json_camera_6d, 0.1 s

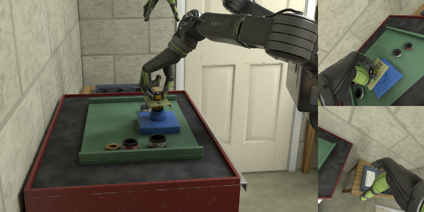R 11 -329 1467, 0 95 32, -99 -5 16, 96, tips 15 -12 123, 21 106 124, 4 106 125, -13 107 122, -28 104 102. L -5 -34 1105, 0 95 32, 99 4 -12, 14, tips 15 -31 124, 24 -60 125, 6 -62 125, -10 -40 65, -21 -39 59. Base. Camera 431, 0 -95 -32
{"right": {"position": [0.011, -0.329, 1.467], "rotation": [-0.168, 0.317, -0.933, -0.986, -0.049, 0.160], "gripper": 0.096, "thumb": [0.015, -0.012, 0.123], "index": [0.021, 0.106, 0.124], "middle": [0.004, 0.106, 0.125], "ring": [-0.013, 0.107, 0.122], "little": [-0.028, 0.104, 0.102]}, "left": {"position": [-0.005, -0.034, 1.105], "rotation": [0.129, -0.313, 0.941, 0.992, 0.042, -0.122], "gripper": 0.014, "thumb": [0.015, -0.031, 0.124], "index": [0.024, -0.060, 0.125], "middle": [0.006, -0.062, 0.125], "ring": [-0.010, -0.040, 0.065], "little": [-0.021, -0.039, 0.059]}, "base": [0.000, 0.000, 0.000]}

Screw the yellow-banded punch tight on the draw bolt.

{"right": {"position": [0.011, -0.329, 1.467], "rotation": [-0.168, 0.317, -0.933, -0.986, -0.049, 0.160], "gripper": 0.096, "thumb": [0.015, -0.012, 0.123], "index": [0.021, 0.106, 0.124], "middle": [0.004, 0.106, 0.125], "ring": [-0.013, 0.107, 0.122], "little": [-0.028, 0.104, 0.102]}, "left": {"position": [-0.005, -0.034, 1.104], "rotation": [0.215, -0.309, 0.927, 0.977, 0.069, -0.204], "gripper": 0.000, "thumb": [0.019, -0.065, 0.108], "index": [0.021, -0.045, 0.118], "middle": [0.005, -0.044, 0.116], "ring": [-0.010, -0.040, 0.062], "little": [-0.020, -0.039, 0.057]}, "base": [0.000, 0.000, 0.000]}
